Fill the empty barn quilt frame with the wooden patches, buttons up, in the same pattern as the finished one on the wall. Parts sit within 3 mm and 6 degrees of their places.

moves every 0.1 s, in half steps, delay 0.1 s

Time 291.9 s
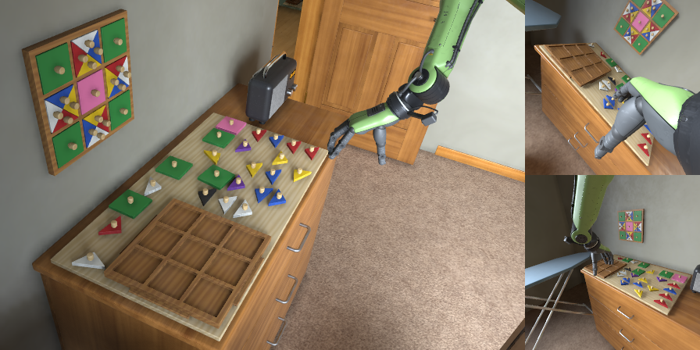C537 R572646465500600500400500508096t515488623i521606624m504606625r487607622e623540503

hold
Rm500498500
Ri498500500m500481499r500489501
Ri496500500m500456485r500458494
Ri495500500m502444462r502436467
Rm502457456r503447447
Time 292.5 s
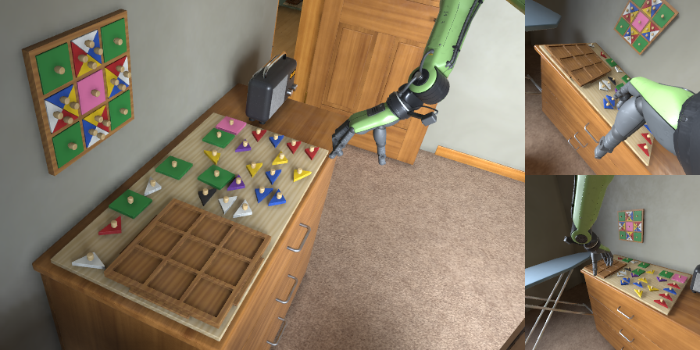C537 R572646465500600500400500508081t515488623i518606624m504563611r488565615e623540503

Ri498500500m502481467r502475456
Rm501495486r501496477
Rm500498493r500499493
Rt500501500i499499500m500500495r500500495
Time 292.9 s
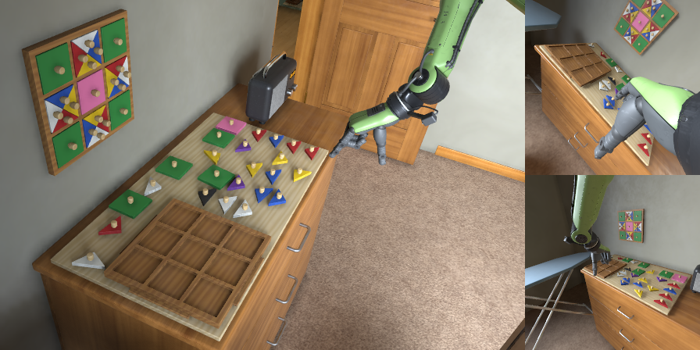C537 R572646465500600500400500508071t515488623i516605624m506544579r490540571e623540503

R496500507501500501500t500509501i499491501
R489498517503502503500t500512501i500489501
R477498537504506507500t500515501i500485501
R467496561507510510500t500513500i500487500
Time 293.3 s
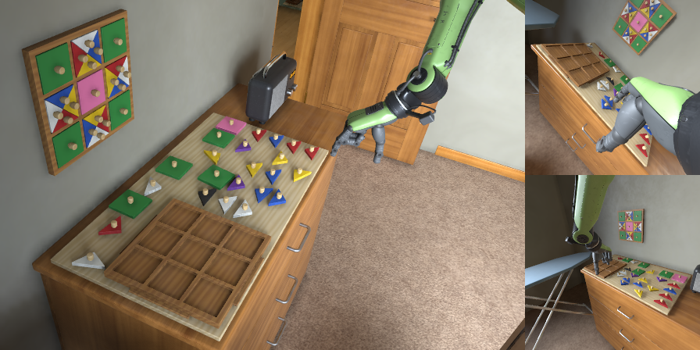C537 R571645468499600501400499509057t515497624i515595625m506544574r490540567e623540503

R463494582508512514500t500513500i500487500
R464490594510514518500t500513500i500488500
R472486592511514523500t500513500i500488500
R482486582511512526500t500511500i500488500
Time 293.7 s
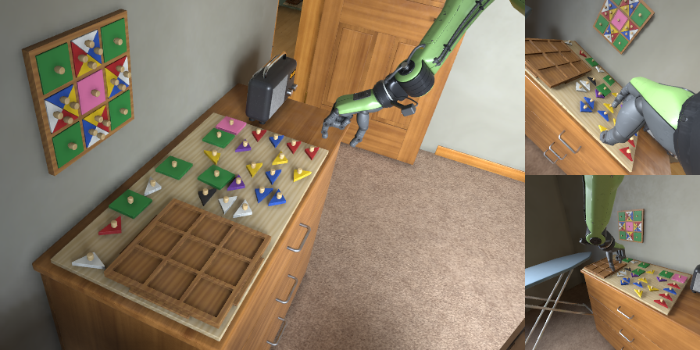C537 R563644485488599507402487518033t515513624i515579625m506544574r490540567e633545506

R487492566513512527500t500509500i500489500
R481498558515514527500t500508500i500495500
R473502561517520523500t500502500i500496500
R466502570517526517500t500503500
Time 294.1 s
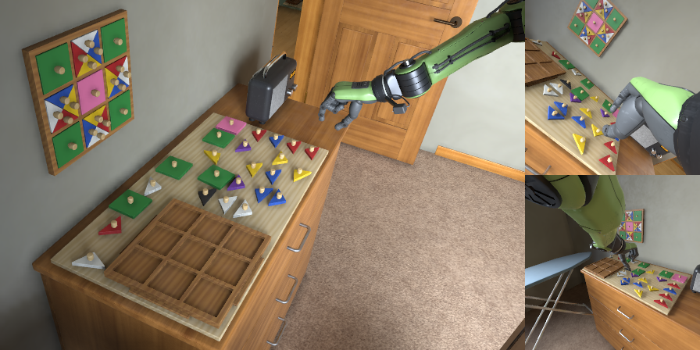C537 R559642499471594518409468524017t515524624i515569625m506544574r490540567e656568507

R465504585514530511500t500503499i500494499r500500499
R472504597510532507500t501517496i502483495m500500498r500500497
R484506609507532504500t500505499i500494499m500499500r500500499
R495510612503534503500t501514496i502488496m500500498r500501498
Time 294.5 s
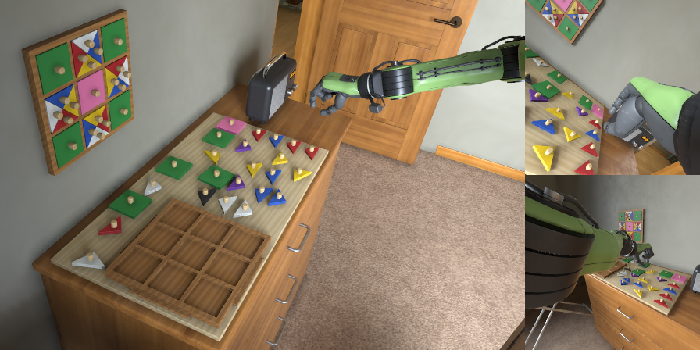C537 R553643518471590532418459540003t516533623i516558623m506544573r490540565e660591500

R505520608499536504500t499492502i498510503m500500502r500500502
R511530599494538503500
R511544579492538500500t499490503i498511503m500500502
R505560554487536498500
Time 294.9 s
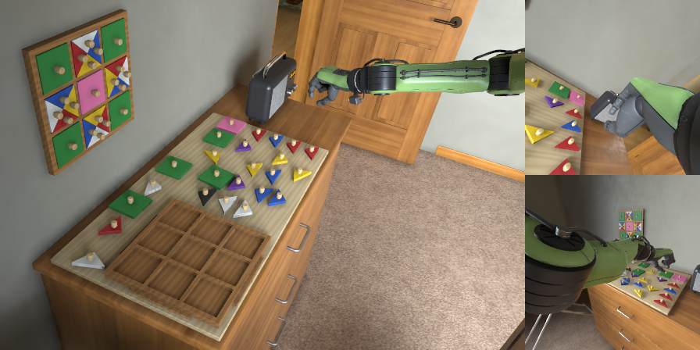C537 R555651540479591536433460562011t515528624i515565625m506544575r490540566e653601494

R490570515482530496500
R473574479479524493500
R457570447477516489500
R448560430477506489500
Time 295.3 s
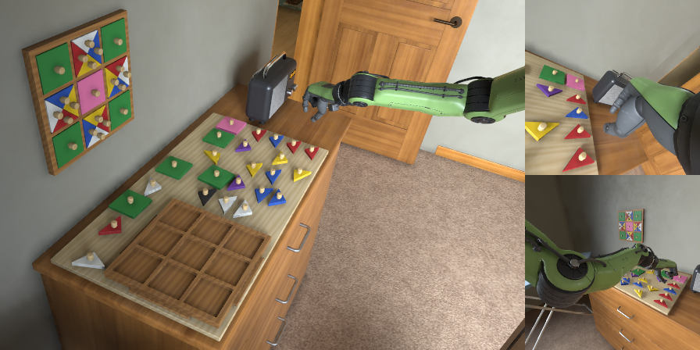C537 R551666537490596525444473578012t515527625i515566625m506544575r490540566e640615483

R443548419479500490500
R443540416480496491500
R443534413483494491500
R444530415483492491500
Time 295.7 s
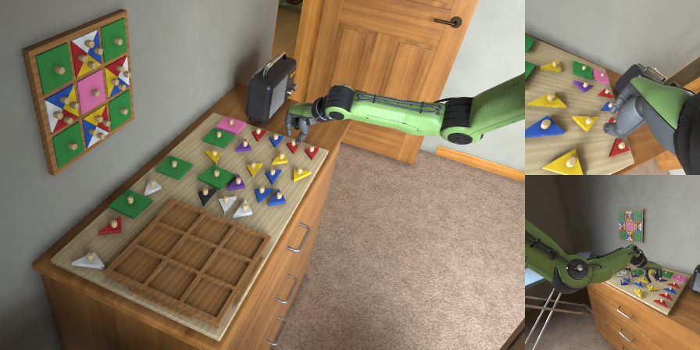C537 R541674522496599513442487580012t515527625i515566625m506544575r490540566e629620475

R448524422484492493500
R457518433487492496500
R469510452492494497500
R480506469494496497500
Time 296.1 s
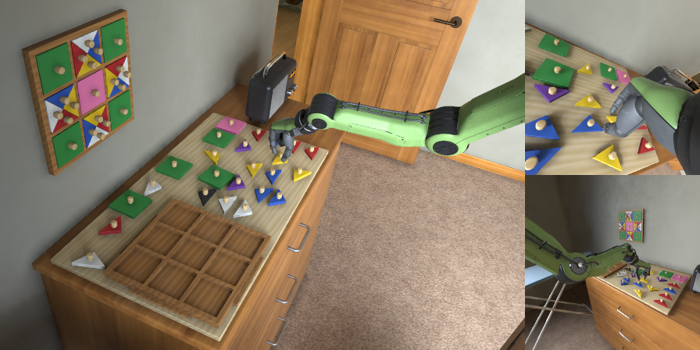C537 R531679507500600503437497577012t515527625i515566625m506544575r490540566e618622466

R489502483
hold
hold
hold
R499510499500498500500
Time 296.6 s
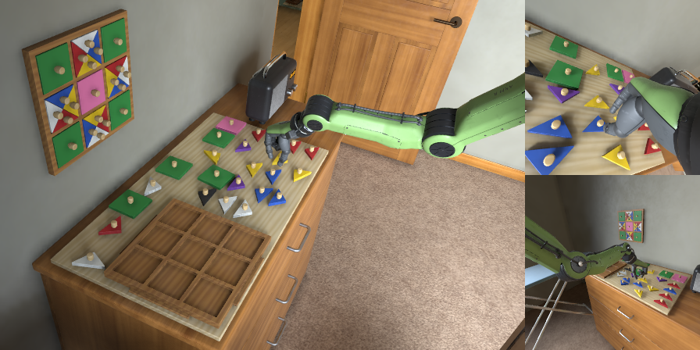C537 R529680504501600501436500577012t515527625i515566625m506544575r490540566e616623463

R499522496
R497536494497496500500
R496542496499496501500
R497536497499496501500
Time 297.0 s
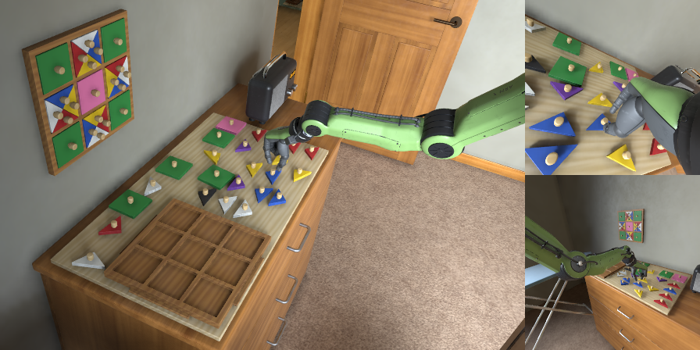C537 R528686503500600500434500575012t515527625i515566625m506544575r490540566e614623462

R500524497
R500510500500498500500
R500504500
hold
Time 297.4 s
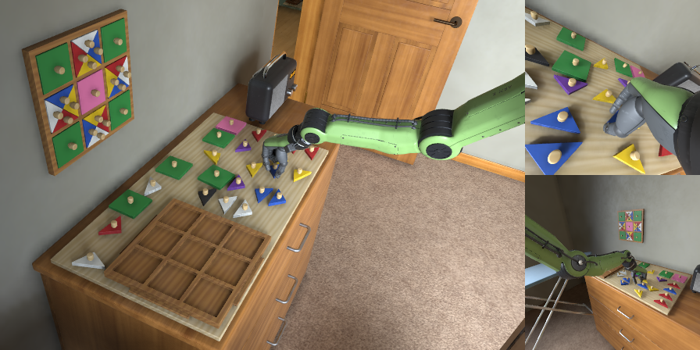C537 R528689503500600500433500574012t515527625i515566625m506544575r490540566e613622461

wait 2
R500488500
R499472496501500499500
R489454480501496496500
R478448460500492494500
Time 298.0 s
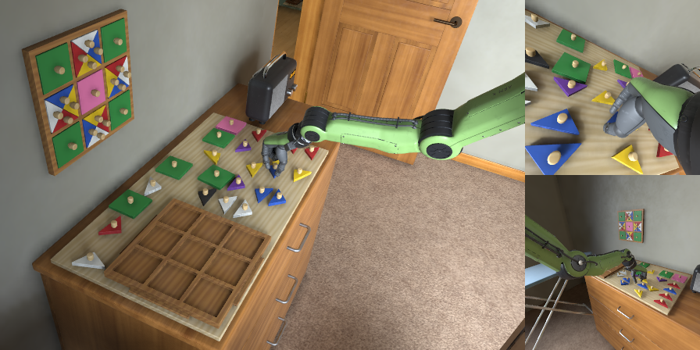C537 R528686502501600500433500574012t515527625i515566625m506544575r490540566e614623461

R461464432496484490500
R450486412493476487500
R443498399492472486500
R443500396490470487500
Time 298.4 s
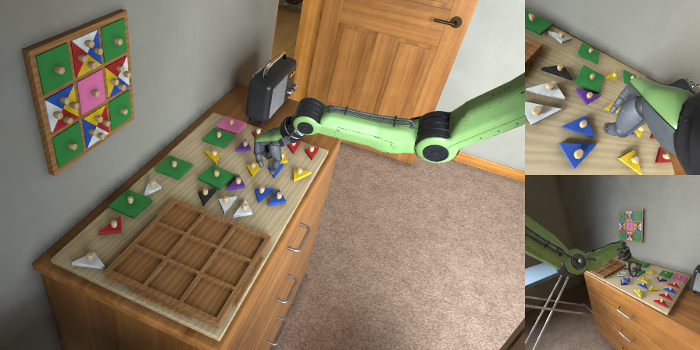C537 R522680490507600498425506566012t515527625i515566625m506544575r490540566e608622457

R447500395492470489500
R450500395492468491500
R454500396493468493500
R457500399493470493500
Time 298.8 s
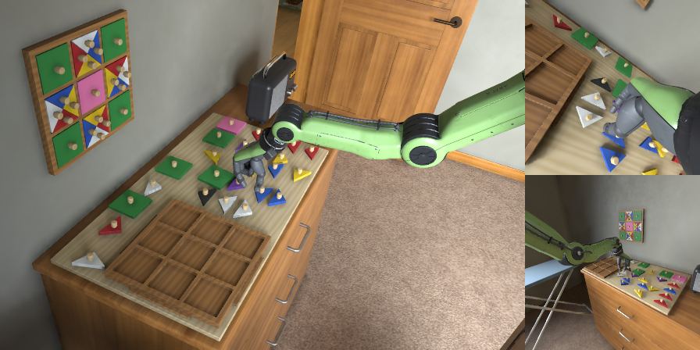C537 R511680469516599495414516548012t515527625i515566625m506544575r490540566e597618446

R465500413494472494500
R472500429496478496500
R483502452497484497500
R489500469499490499500
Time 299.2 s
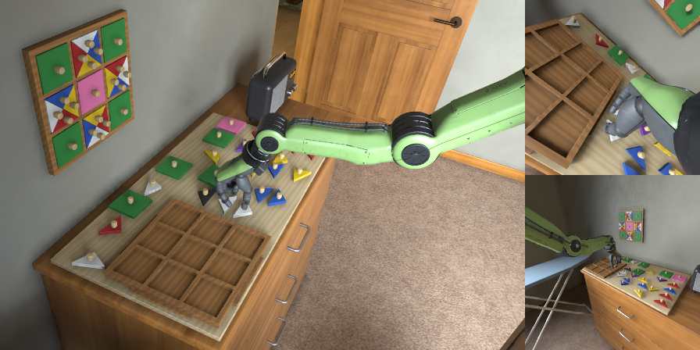C537 R504680452521598495407522530012t515527625i515566625m506544575r490540566e588613438

R494500486
hold
hold
R501500499
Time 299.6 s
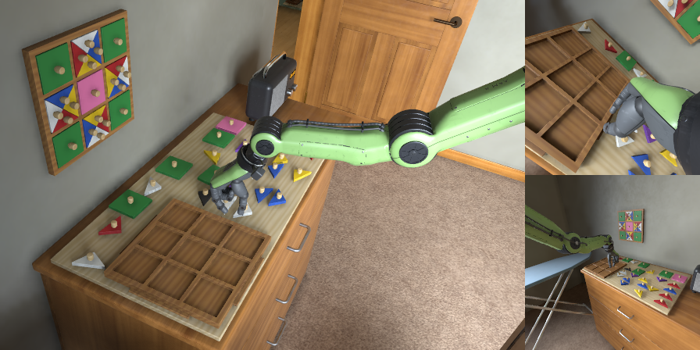C537 R503679448522597495406523525012t515527625i515566625m506544575r490540566e586612436

hold
hold
B500500499
B502500492
B506500477
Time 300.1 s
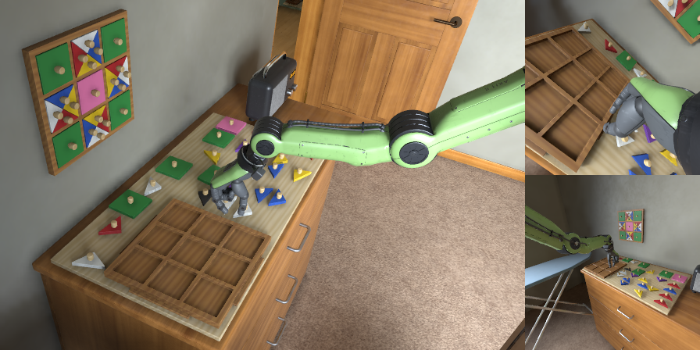C537 R503679448522597495406523526012t515527625i515566625m506544575r490540566e586612436

B510500459
R499502504 B513499445
B516499434
R500500503 B518499428
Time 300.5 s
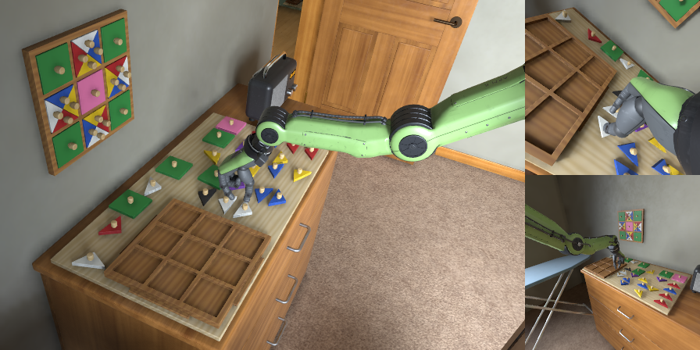C537 R507679463522597493409523535012t515527625i515566625m506544575r490540566e589612444

B518499426
R501500499 B517499429
B515499436
B513499447
